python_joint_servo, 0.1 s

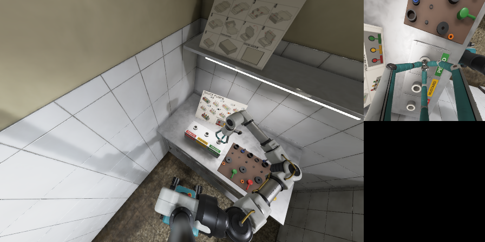R joints 81 44 -76 95 -97 98 81, 526 -162 186, 1 0 -100, -85 53 0, 18, tips 0 -13 199, 13 8 199, -15 9 199. Torso joints 436. Base. Camera 49 13 1097, 51 17 -85, 31 -95 0
arm.servo_j([1.413, 0.771, -1.325, 1.656, -1.687, 1.706, 1.415])
arm.gripper.move(0.018)
arm.move_thumb(0.000, -0.013, 0.199)
arm.move_index(0.013, 0.008, 0.199)
arm.move_middle(-0.015, 0.009, 0.199)
torso.move(0.436)
base.move(0.000, 0.000, 0.000)

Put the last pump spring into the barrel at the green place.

arm.servo_j([1.406, 0.771, -1.327, 1.656, -1.692, 1.698, 1.414])
arm.gripper.move(0.003)
arm.move_thumb(0.000, -0.009, 0.198)
arm.move_index(0.001, 0.005, 0.195)
arm.move_middle(-0.002, 0.005, 0.195)
